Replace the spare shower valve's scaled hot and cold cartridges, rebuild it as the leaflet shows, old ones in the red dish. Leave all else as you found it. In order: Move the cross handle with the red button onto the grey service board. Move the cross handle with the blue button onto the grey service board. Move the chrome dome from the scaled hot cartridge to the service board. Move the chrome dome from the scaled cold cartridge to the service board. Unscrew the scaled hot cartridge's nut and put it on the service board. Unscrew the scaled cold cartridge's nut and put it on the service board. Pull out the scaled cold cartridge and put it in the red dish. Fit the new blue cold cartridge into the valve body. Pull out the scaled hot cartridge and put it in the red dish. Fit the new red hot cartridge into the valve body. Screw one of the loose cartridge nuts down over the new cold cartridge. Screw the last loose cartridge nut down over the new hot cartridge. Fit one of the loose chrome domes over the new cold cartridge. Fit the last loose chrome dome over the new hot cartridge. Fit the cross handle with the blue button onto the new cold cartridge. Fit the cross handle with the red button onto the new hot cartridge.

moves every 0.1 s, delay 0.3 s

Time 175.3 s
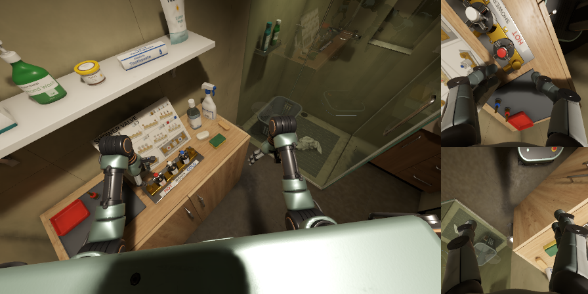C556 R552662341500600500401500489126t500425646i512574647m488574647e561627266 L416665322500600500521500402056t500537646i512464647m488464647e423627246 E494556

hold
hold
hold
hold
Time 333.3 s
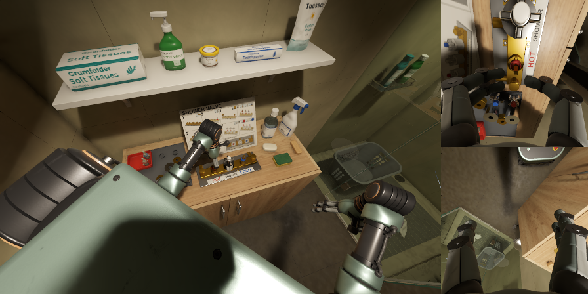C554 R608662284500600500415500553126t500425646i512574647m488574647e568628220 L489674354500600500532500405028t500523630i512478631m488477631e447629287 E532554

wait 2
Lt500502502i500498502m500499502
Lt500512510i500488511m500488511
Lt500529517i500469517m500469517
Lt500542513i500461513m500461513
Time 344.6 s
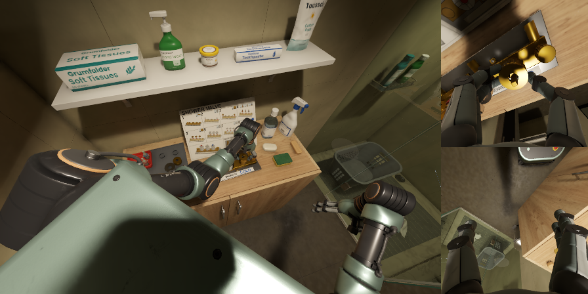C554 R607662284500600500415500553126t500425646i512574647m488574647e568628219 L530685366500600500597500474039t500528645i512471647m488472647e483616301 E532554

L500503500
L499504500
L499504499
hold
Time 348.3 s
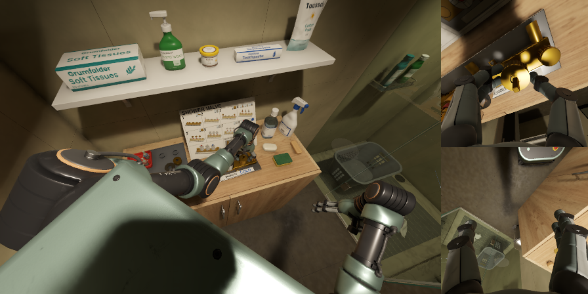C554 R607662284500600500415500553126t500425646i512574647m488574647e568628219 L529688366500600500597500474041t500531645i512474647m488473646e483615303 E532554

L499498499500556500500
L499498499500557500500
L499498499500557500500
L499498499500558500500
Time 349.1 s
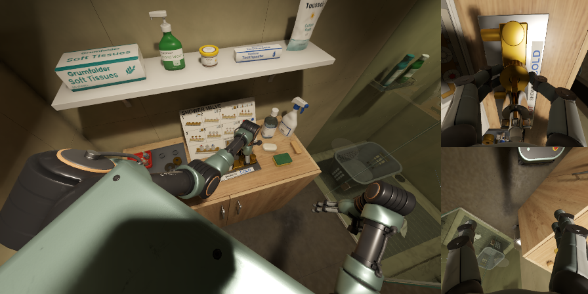C554 R607662284500600500415500553126t500425646i512574647m488574647e568628219 L530688366499600500512500401039t500529645i512474646m488473646e483615302 E532554

L499498500500545500500t500501500i500498500m500498500
L498499499500523500500t500502500i500497500m500497500
L498499499500494500500m500498500
L499499499500465500500
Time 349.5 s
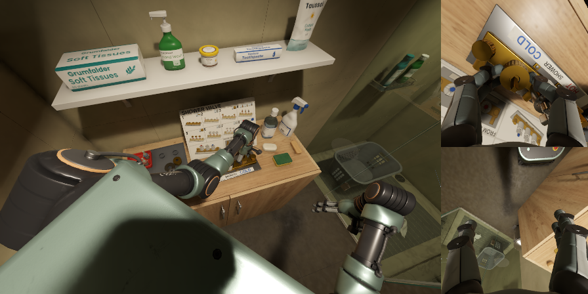C554 R607662284500600500415500553126t500425646i512574647m488574647e568628219 L530688366500600500434500425041t500531645i512474647m488472646e483615303 E532554

L500499499500448500500t500499500
L500499499500443500500
L499499499500443500500
L499499499500443500500t500498500
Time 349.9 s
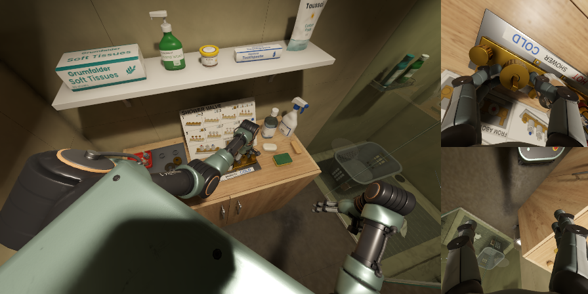C554 R607662284500600500415500553126t500425646i512574647m488574647e568628219 L529688366500600500436500423045t500533645i512471647m488470646e483615303 E532554

L499499499500443500500
L499499499500444500500
L499499499500442500500
L499499500500442500500t500498499
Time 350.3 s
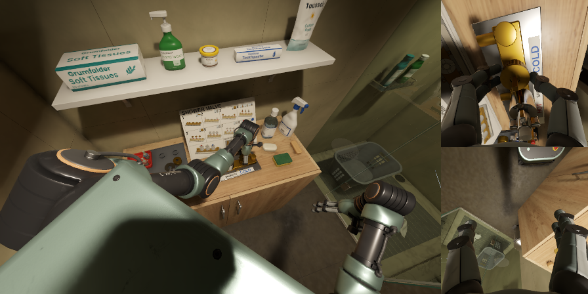C554 R607662284500600500415500553126t500425646i512574647m488574647e568628219 L529688366500600500516500401045t500533645i512471647m488470646e483615303 E532554

L499499500500446500500t500499500i500504500m500504500
L499499499500467500500t500501500i500505500m500505500
L499499499500487500500
Lt500495499i500502499m500503499
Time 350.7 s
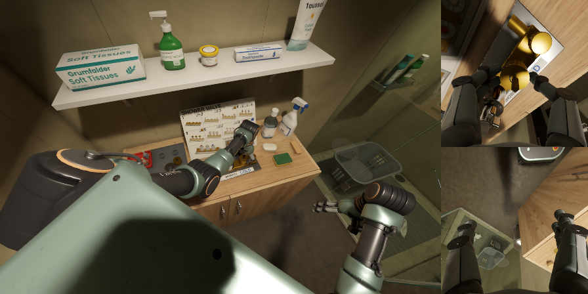C554 R607662284500600500415500553126t500425646i512574647m488574647e568628219 L530688366500600500585500447044t500532645i512471647m488470646e483615303 E532554

Lt500486497i500507498m500508498
Lt500478494i500513496m500514496
L499499499500504500500t500478493i500515495m500516495
L499499499500523500500t500478493i500517495m500518495
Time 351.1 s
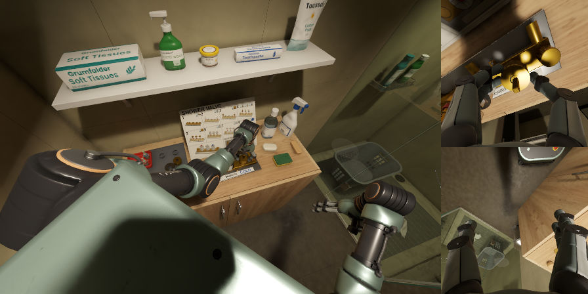C554 R607662284500600500415500553126t500425646i512574647m488574647e568628219 L530688366500600500597500474042t500532645i512474647m488472647e483615303 E532554

L499498499500545500500
L499498499501556500500
L499499499500558499500
L498498499500557500500
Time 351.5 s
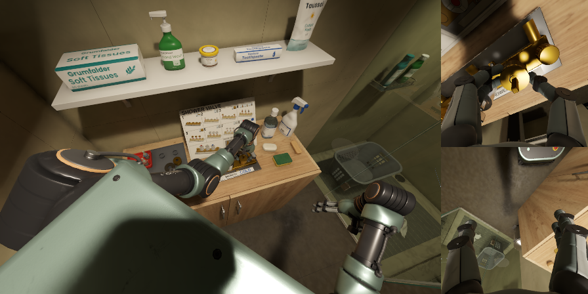C554 R607662284500600500415500553126t500425646i512574647m488574647e568628219 L529688366500600500592500461039t500529645i512474646m488473646e483615303 E532554

L498498499500558500500
L498499499500558500500
L498499499500559500500t500479494i500516496m500516496
L498498499500557500500t500490497i500508498m500508498
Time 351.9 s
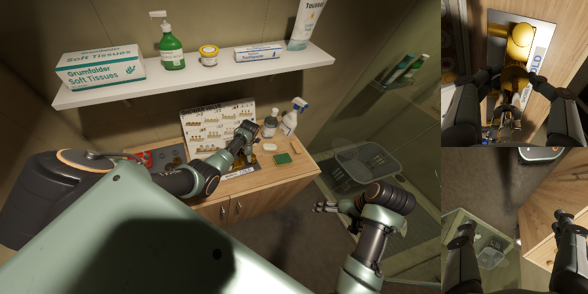C554 R607662284500600500415500553126t500425646i512574647m488574647e568628219 L530688366500600500533500406038t500529645i512474646m488473646e483615303 E532554

L498498500500557500500t500501500i500501500m500500501
L498499500500543500500t500502500i500499500m500499500
L498499500500523500500t500502500i500498500m500498500
hold
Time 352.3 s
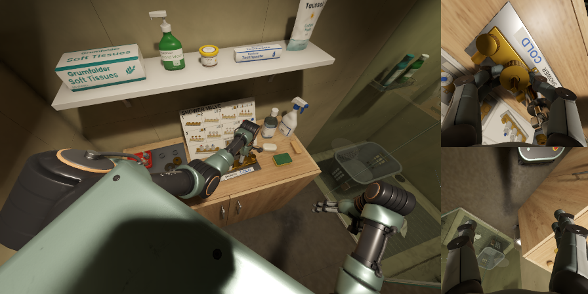C554 R607662284500600500415500553126t500425646i512574647m488574647e568628219 L530688366500600500441500419039t500530645i512474646m488472646e483615303 E532554

hold
hold
L500499499500476500500
L500499499500452500500
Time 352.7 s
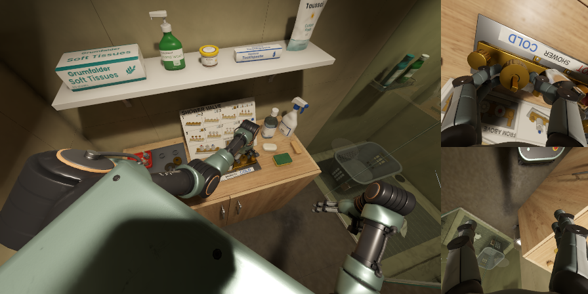C554 R607662284500600500415500553126t500425646i512574647m488574647e568628219 L529688366500600500420500440044t500532645i512471647m488471647e483615303 E532554

L499498499500443500500t500499500
L499498499500443499500
L499499499501442500500t500498500
L499499499500443500500
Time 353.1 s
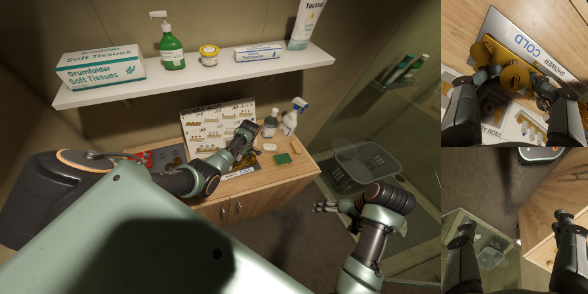C554 R607662284500600500415500553126t500425646i512574647m488574647e568628219 L530688366499600500453499412045t500533645i512471647m488470647e483615303 E532554

L500499499500443500500
L499499500500442500500t500498500
L499499499500442500500
L499499499500442500500
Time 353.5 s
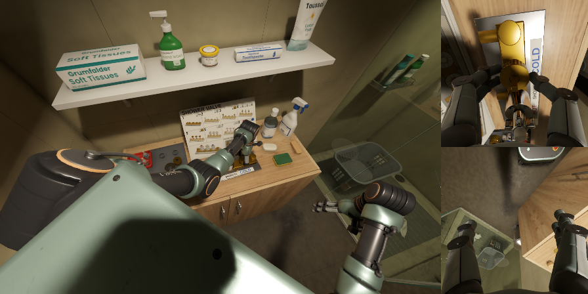C554 R607662284500600500415500553126t500425646i512574647m488574647e568628219 L530688366500600500525500403044t500532645i512471647m488470647e483615303 E532554

L499499499500455500500t500499500m500501500
L499499500500478500500t500491498i500507499m500507499
Lt500483495i500513497m500513497
Lt500478493i500517495m500517495
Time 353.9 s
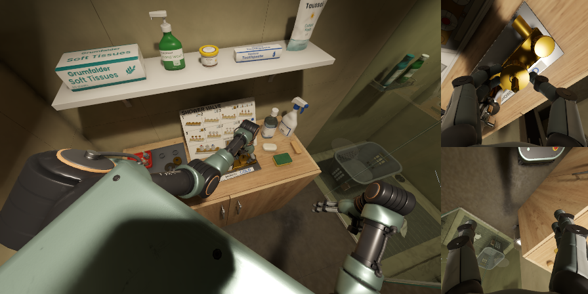C554 R607662284500600500415500553126t500425646i512574647m488574647e568628219 L530688366500600500590500456044t500532645i512471647m488470647e483615303 E532554

L499499499501513500500
L499498499501535500500t500478493i500516495m500517495
L499498499500551500500
L499498499500557500500
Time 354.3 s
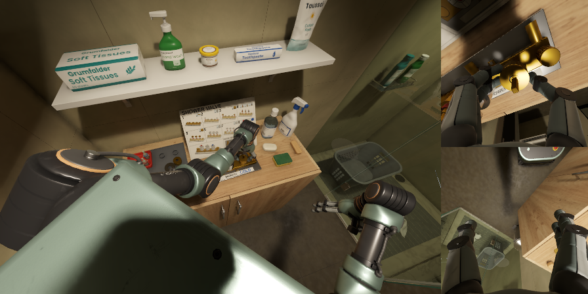C554 R607662284500600500415500553126t500425646i512574647m488574647e568628219 L530688366500600500597500474039t500529645i512474646m488473646e483615303 E532554

L499498500500558500500
L499498500500557500500
L498498500500558500500
L499498500500558500500
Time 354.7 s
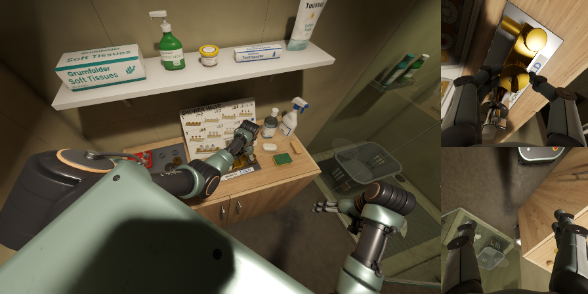C554 R607662284500600500415500553126t500425646i512574647m488574647e568628219 L530688366500600500561500420038t500529645i512474646m488473646e483615302 E532554

L499498500500558500500t500484496i500511497m500512497
L499498500500558499500t500495499i500503499m500503499
L499498500500553499500t500501500i500499500m500499500
L499499500501534500500t500502500i500498500m500498500
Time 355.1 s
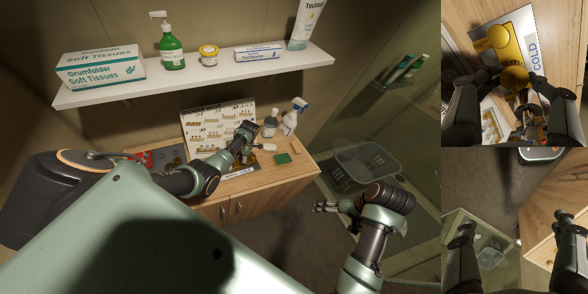C554 R607662284500600500415500553126t500425646i512574647m488574647e568628219 L530688366499600500470500405039t500529645i512474646m488473646e483615303 E532554

L499499499501510500500
L499499499500479500500m500499500
L499499499499455500500
L499499499500445500500
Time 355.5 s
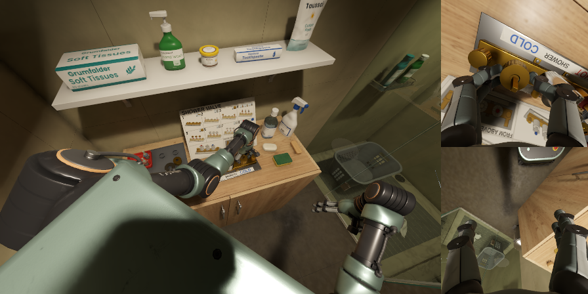C554 R607662284500600500415500553126t500425646i512574647m488574647e568628219 L530688366500600500421500438043t500532645i512472646m488472646e483615303 E532554

L499499499500443500500
L500499499500442500500t500499499
L499499499500442500500
L499499499500443500500t500498499
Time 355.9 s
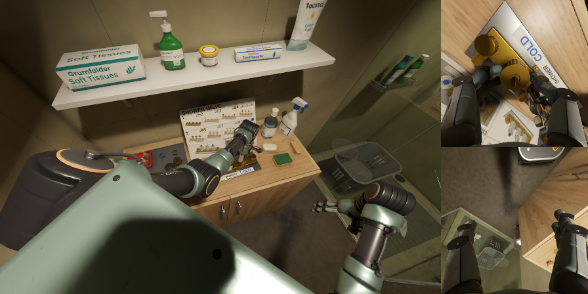C554 R607662284500600500415500553126t500425646i512574647m488574647e568628219 L529688366500600500463500407044t500533645i512471646m488471646e483615303 E532554

L499499499500443500500
L499499499500443500500
L499499499500443500500
L499499499500455500500t500501501m500504500
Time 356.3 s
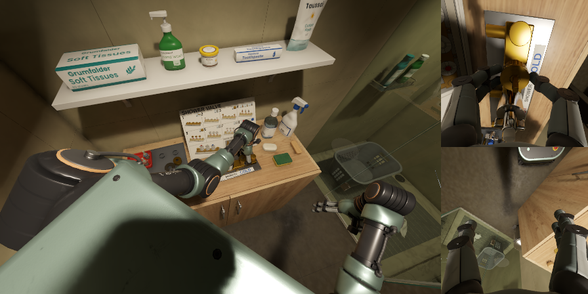C554 R607662284500600500415500553126t500425646i512574647m488574647e568628219 L530688366500600500546500411044t500532645i512471646m488471646e483615303 E532554

L499499499501478500500i500499500
Lm500499500
L499499499500500500500t500492499i500506499m500505499
Lt500483496i500512497m500511497
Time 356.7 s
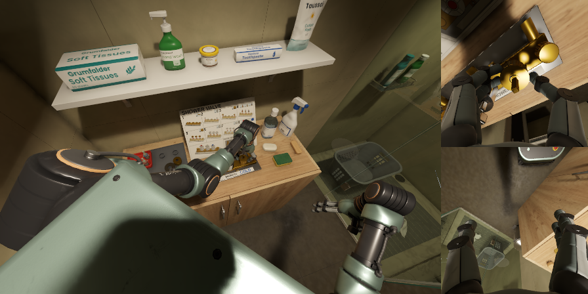C554 R607662284500600500415500553126t500425646i512574647m488574647e568628219 L530688366500600500595500469044t500532645i512471646m488471646e483615303 E532554

Lt500478494i500517496m500516496
L499499499500513500500t500480493i500515496
L499498499500535500500t500479493i500516496m500517495
L499499499500552500500
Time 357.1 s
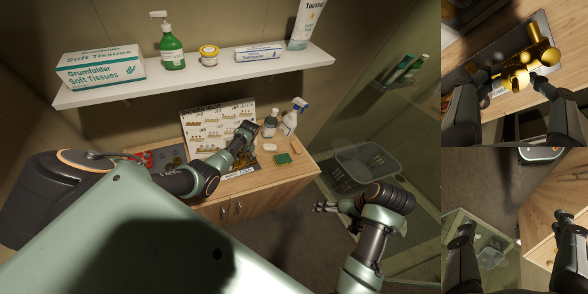C554 R607662284500600500415500553126t500425646i512574647m488574647e568628219 L530688366500600500597500474040t500530645i512473646m488473646e483615303 E532554

L499499499500558500500
L499498499500558500500
L499499499500558499500
L499499499500558499500
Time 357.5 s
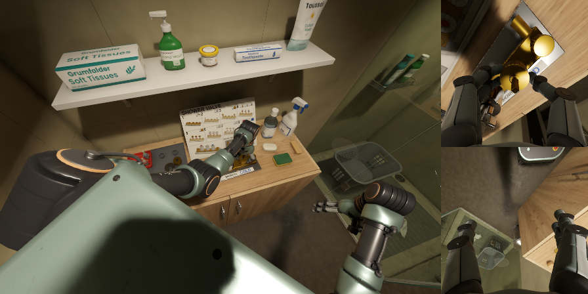C554 R607662284500600500415500553126t500425646i512574647m488574647e568628219 L530688366500600500576500435038t500529645i512474646m488474646e483615303 E532554

L499498499500558500500
L499499500500557500500t500485496i500512497m500512497
L499499500500557500500t500496499i500504499m500504499
L499498500500553500500t500501500i500499500m500499500
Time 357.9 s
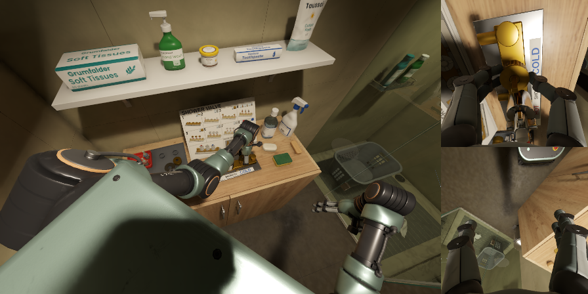C554 R607662284500600500415500553126t500425646i512574647m488574647e568628219 L530688366500600500490500400038t500529645i512474646m488474646e483615302 E532554

L499499499500534500500t500502500i500498500m500498500
L498499499500508500500m500498500
L498499499500478500500i500499500
L499499499500455500500
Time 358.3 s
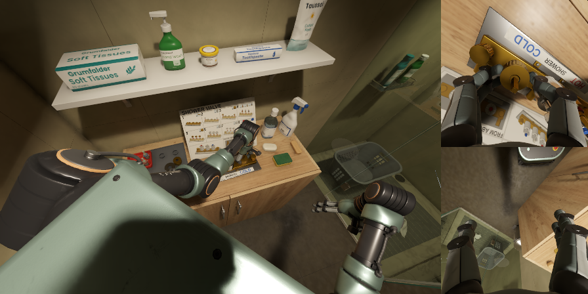C554 R607662284500600500415500553126t500425646i512574647m488574647e568628219 L530688366500600500423500437042t500531645i512473646m488472646e483615303 E532554

L499499499500445500500
L499499499500443500500
L499499499500442500500
L499499499500442500500
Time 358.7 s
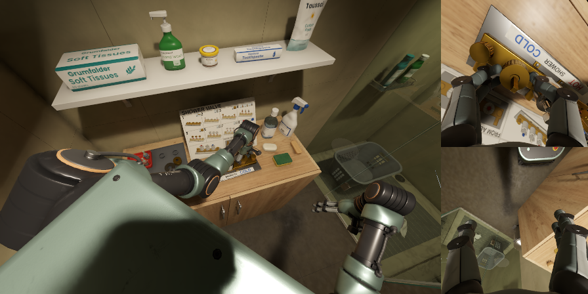C554 R607662284500600500415500553126t500425646i512574647m488574647e568628219 L529688366500600500444500417044t500532645i512471646m488471646e483615303 E532554

L500498499500443500500
L500499499500444500500
L499499500500444500500
L499499499500442500500t500499500
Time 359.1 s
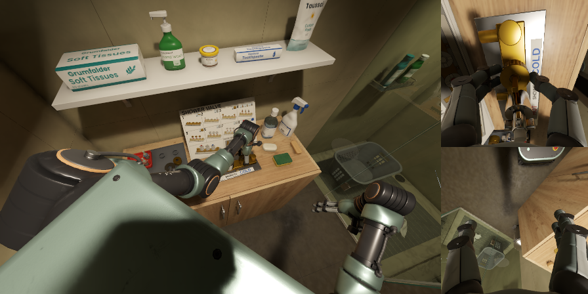C554 R607662284500600500415500553126t500425646i512574647m488574647e568628219 L529688366500600500526500404044t500532645i512471646m488471646e483615303 E532554

L499498499500454500500t500500501i500504500m500504500
L499499499500478500500
Lm500504500
Lt500491498i500504499m500504499
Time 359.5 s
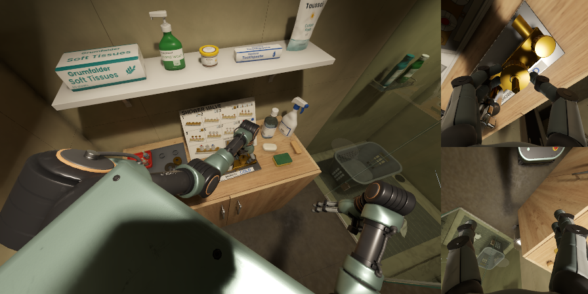C554 R607662284500600500415500553126t500425646i512574647m488574647e568628219 L529688366500600500590500455045t500533645i512471646m488471646e483615303 E532554

L500499499500500500500t500483495i500510497m500510497
Lt500477493i500515496m500515496
L499498499501513500500t500479493i500515496m500515496
L499498499501535500500t500478493i500517495m500517495
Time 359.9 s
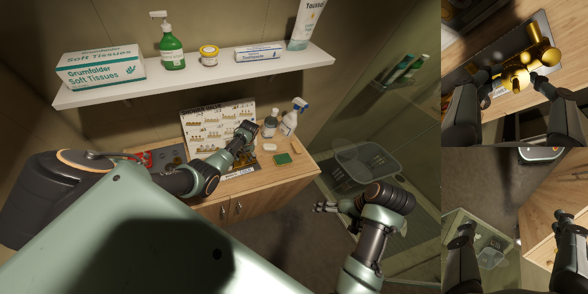C554 R607662284500600500415500553126t500425646i512574647m488574647e568628219 L530688366500600500596500474040t500531646i512474646m488473646e483615303 E532554

L499498499500551500500
L499498499500557500500
L499498499500557499500
L499498499500557500500
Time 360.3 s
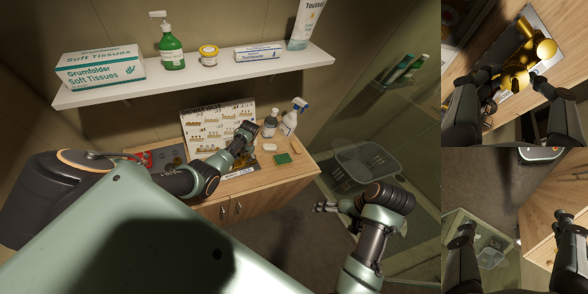C554 R607662284500600500415500553126t500425646i512574647m488574647e568628219 L530688366500600500576500435038t500530645i512474646m488474646e483615302 E532554

L499498499500557500500
L499498499500557500500
L498498499500558500500t500485496i500512497m500512497
L498498499500558500500t500495499i500503499m500503499
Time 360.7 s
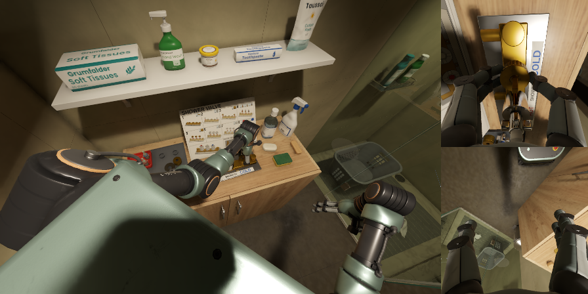C554 R607662284500600500415500553126t500425646i512574647m488574647e568628219 L530688366500600500512500401038t500530645i512474646m488474646e483615302 E532554

L498498499500554500500t500501500i500499500m500499500
L498499500500534500500t500502500i500498500m500498500
L499499500500513500500
L499499499m500499500
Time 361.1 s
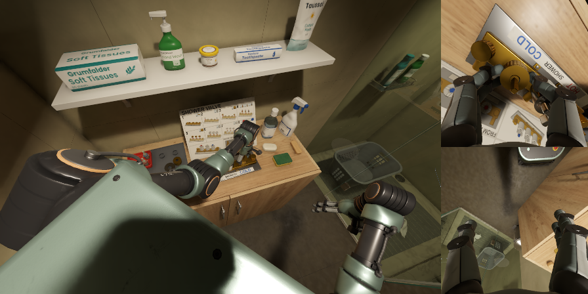C554 R607662284500600500415500553126t500425646i512574647m488574647e568628219 L530688366500600500434500425040t500531645i512473646m488473646e483615302 E532554

hold
L499499499500496500500
L499499499500476500500
L499499499500455500500
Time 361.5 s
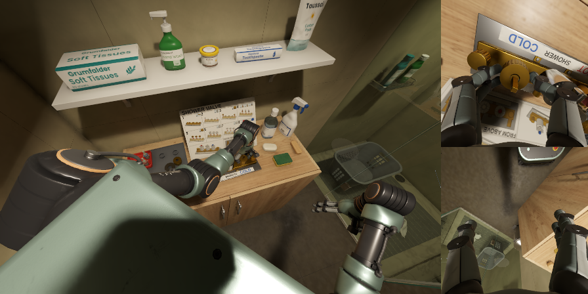C554 R607662284500600500415500553126t500425646i512574647m488574647e568628219 L530688366500600500420500440044t500532645i512471646m488471646e483615303 E532554

L499499499500444500500
L499499499500443500500
L500498499500443500500
L500498499500443500500
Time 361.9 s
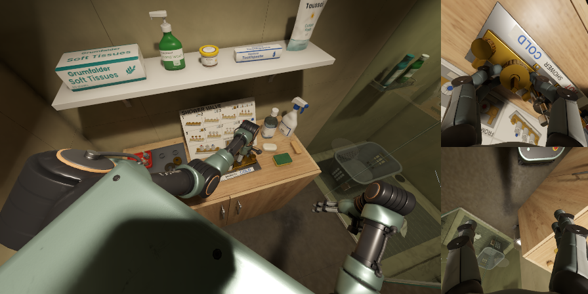C554 R607662284500600500415500553126t500425646i512574647m488574647e568628219 L529688366500600500454500411044t500533645i512471646m488471646e483615303 E532554

L500499499500442500500
L499499499500443500500
L499499499501443500500
L499499498501442500500
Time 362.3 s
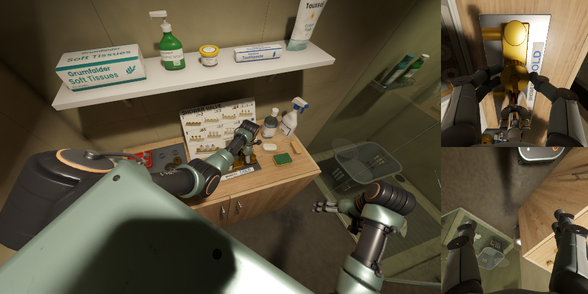C554 R607662284500600500415500553126t500425646i512574647m488574647e568628219 L530688366500600500536500407044t500533645i512471646m488471646e483615303 E532554

L499499498500455500500i500504500m500504500
L499499499500477500500m500500501
Lt500492498i500505499m500505499
Lt500484496i500510498m500510498
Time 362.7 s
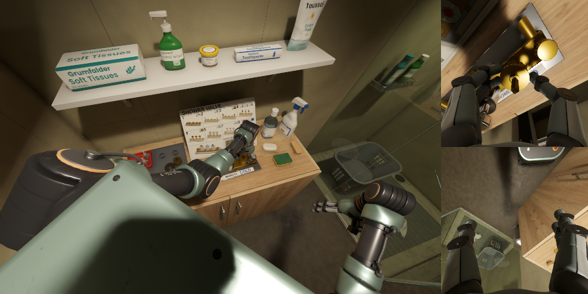C554 R607662284500600500415500553126t500425646i512574647m488574647e568628219 L530688366500600500593500464044t500533645i512471646m488471646e483615302 E532554

Lt500478493i500515495m500515495
hold
L499498499500513499500t500479493i500517495m500516495
L499498499500535499500m500516496
L499498499500551500500
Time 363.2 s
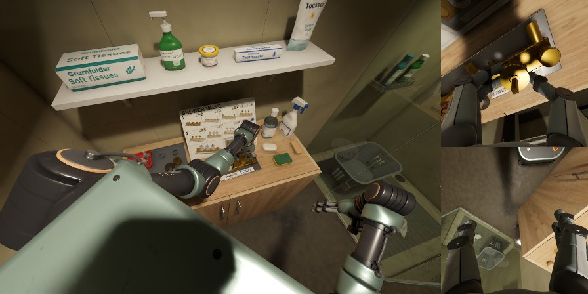C554 R607662284500600500415500553126t500425646i512574647m488574647e568628219 L530688366499600500597501474039t500529645i512474646m488474646e483615303 E532554

L499498499500557500500
L499498499500557500500
L499498499500558500500
L499498499500557500500
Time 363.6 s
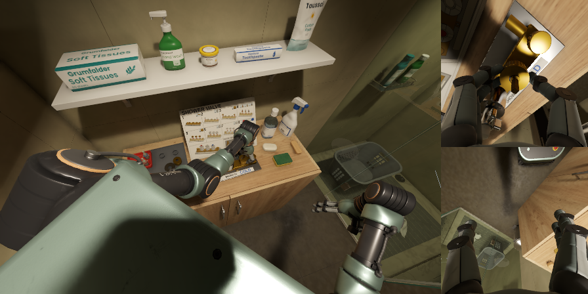C554 R607662284500600500415500553126t500425646i512574647m488574647e568628219 L530688366500600500569500428038t500529645i512474646m488474646e483615302 E532554

L499498499500558499500
L499498499500557499500t500485496i500512497m500511497
L499498499500558500500t500496499i500504499m500503499
L499498499500553500500t500501500i500499500m500499500
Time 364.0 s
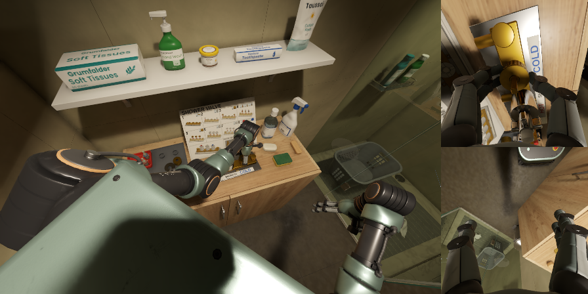C554 R607662284500600500415500553126t500425646i512574647m488574647e568628219 L530688366500600500491500400038t500529645i512474646m488474646e483615302 E532554

L499499499500534500500t500502500i500498500m500498500
L498499499500508500500
L499499499500479500500
L499499499500455500500
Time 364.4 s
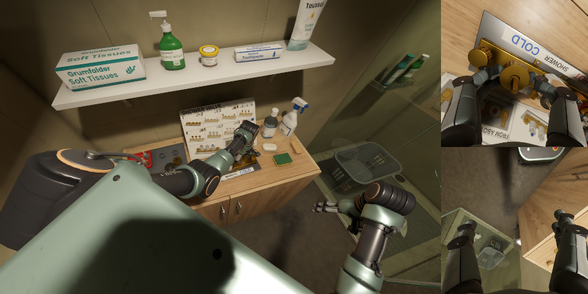C554 R607662284500600500415500553126t500425646i512574647m488574647e568628219 L530688366500600500423500436042t500531645i512472646m488472646e483615302 E532554

L499499499500445500500
L499499499500443500500t500499500
L499499499500442500500
L499499499500442500500
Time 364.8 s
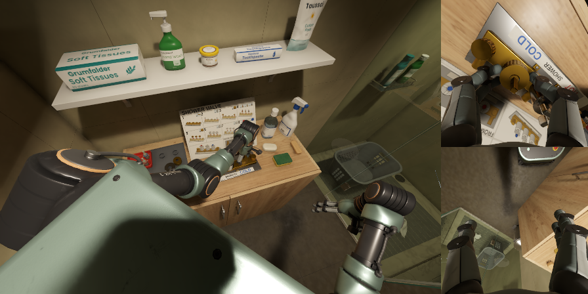C554 R607662284500600500415500553126t500425646i512574647m488574647e568628219 L530688366500600500453500412044t500532645i512471646m488471646e483615303 E532554

L499499499500443500500
L499499499500442500500
L499498499500442500500
L499498499500442500500
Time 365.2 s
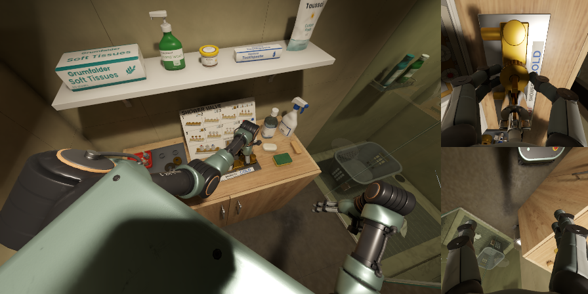C554 R607662284500600500415500553126t500425646i512574647m488574647e568628219 L529688366500600500535500406044t500532645i512471646m488471646e483615303 E532554

L499499499500455500500t500501500i500499500m500504500
L499499499500478500500
Lt500497500i500502500m500501500
Lt500488498i500509499m500507499
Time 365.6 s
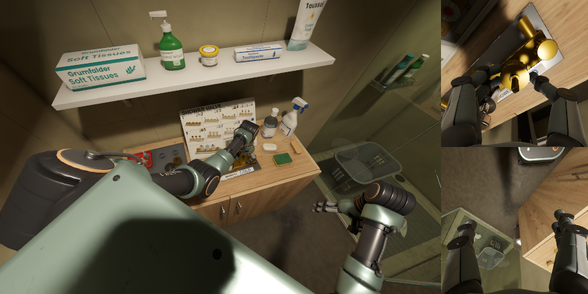C554 R607662284500600500415500553126t500425646i512574647m488574647e568628219 L529688366500600500593500464044t500532645i512471646m488471646e483615303 E532554

Lt500480495i500515497m500513496
Lt500479493i500516496m500516495
L499499499500513500500t500478493i500517495m500517495
L499499500500535500500
